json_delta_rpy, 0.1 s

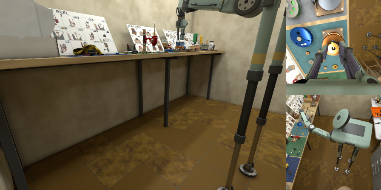R 847 -238 904, 0 0 -100, -100 -3 0, 33. Base. Camera -111 862 802, 78 -55 -30, -58 -82 -2

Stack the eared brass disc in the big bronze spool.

{"arm": {"position": {"x": 0.8, "y": 0.1, "z": -4.3}, "grip": 0.25}}
